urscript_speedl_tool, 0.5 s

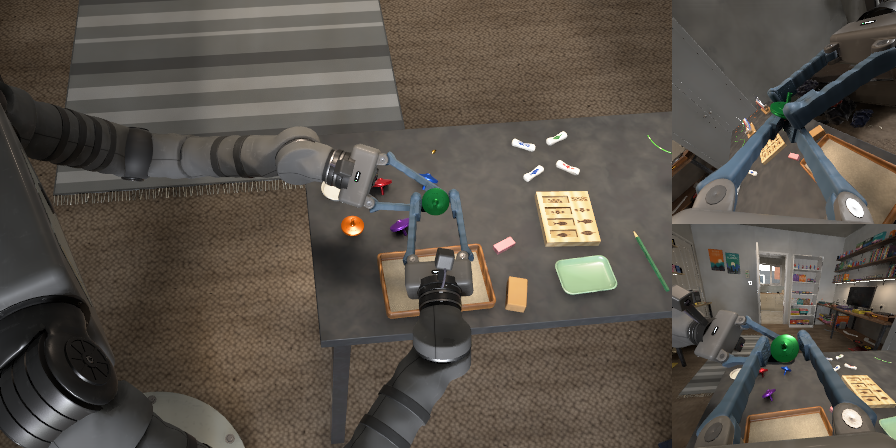R 174 997 718, 3 -4 100, 98 -21 -4, 43. L 185 1021 740, 94 6 -33, -27 69 -67, 0. Camera 1235, 1 83 56, 100 -1 0

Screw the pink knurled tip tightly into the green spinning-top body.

speedl(in_tool([-0.001, 0.000, 0.003, -0.42, -0.01, 0.35]), a=5) # right
rq_move(186) # right
speedl(in_tool([0.003, -0.007, -0.008, 0.19, -0.01, 0.00]), a=5) # left
rq_move(255) # left
